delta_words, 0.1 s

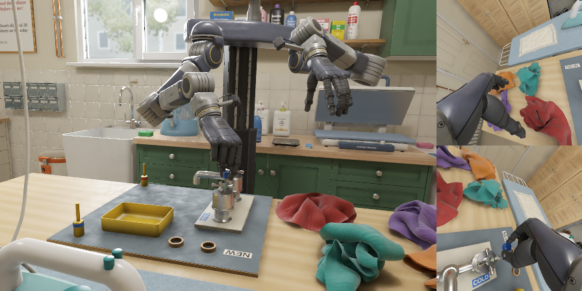R 25 197 699, 0 100 1, 57 0 -82, 5, tips 16 34 124, 15 63 125, 7 45 63, -10 43 56, -22 42 50. L 266 42 783, 0 100 0, -28 0 96, 96, tips 15 12 123, 21 -106 124, 4 -106 125, -13 -107 122, -28 -104 102. Base. Camera 352, 0 18 98, 100 -3 0

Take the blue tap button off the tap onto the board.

R right 6 down 37 near 38 ccw 9 close 5t501509498i501490497m500500501r500500500l500500500 L near 1 tipaway 0
